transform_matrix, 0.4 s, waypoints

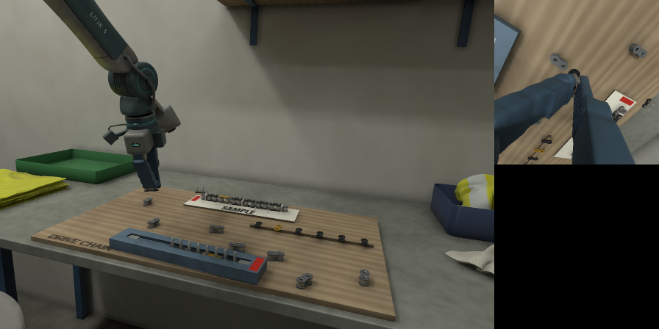R 483 -160 113, 22 -6 -97, 97 13 21, 4. Base. Camera -247 -481 345, 97 13 -22, 14 -99 5
matrix: -0.116 0.969 0.218 0.483 0.990 0.131 -0.059 -0.160 -0.086 0.209 -0.974 0.113; gripper: 0.004
base: 0.000 0.000 0.000

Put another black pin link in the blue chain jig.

matrix: 0.142 0.940 0.310 0.375 0.990 -0.128 -0.063 -0.221 -0.019 0.315 -0.949 0.093; gripper: 0.000
